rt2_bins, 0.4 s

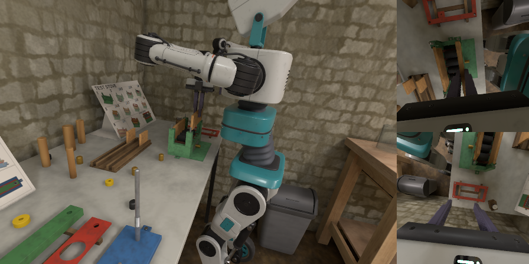R 320 -265 272, 0 0 -100, 98 21 0, 68. L 293 -11 188, 0 1 -100, -98 -21 0, 11. Base. Camera -88 821 430, 38 -86 -34, -90 -43 10

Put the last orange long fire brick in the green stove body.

0 128 128 128 128 128 128 119 128 127 124 128 128 128 255 128 128 128
